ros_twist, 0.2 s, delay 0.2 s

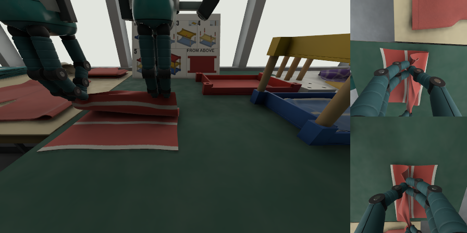R 400 28 71, 1 0 -100, -100 -2 -1, 0, tips 0 -10 146, 12 2 147, -12 1 147. L 398 184 70, 0 0 -100, 100 0 0, 0, tips 0 7 147, 12 -6 148, -12 -5 147. Base. Head 0 32. Camera 187 0 144, 85 0 -53, 0 -100 0

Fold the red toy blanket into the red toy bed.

right_twist: {linear: {x: -0.044, y: -0.001, z: -0.060}, angular: {x: 0.00, y: 0.00, z: 0.00}}
right_gripper: {position: 0.000}
right_thumb: {thumb_x: 0.000, thumb_y: 0.000, thumb_z: 0.000}
right_index: {index_x: 0.000, index_y: 0.000, index_z: 0.000}
right_middle: {middle_x: 0.000, middle_y: 0.000, middle_z: 0.000}
left_twist: {linear: {x: -0.049, y: -0.003, z: -0.061}, angular: {x: 0.00, y: 0.00, z: 0.00}}
left_gripper: {position: 0.000}
left_thumb: {thumb_x: 0.000, thumb_y: 0.000, thumb_z: 0.000}
left_index: {index_x: 0.000, index_y: 0.000, index_z: 0.000}
left_middle: {middle_x: 0.000, middle_y: 0.000, middle_z: 0.000}
cmd_vel: {linear: {x: 0.000, y: 0.000}, angular: {z: 0.00}}
head: {pan: 0.00, tilt: 0.00}
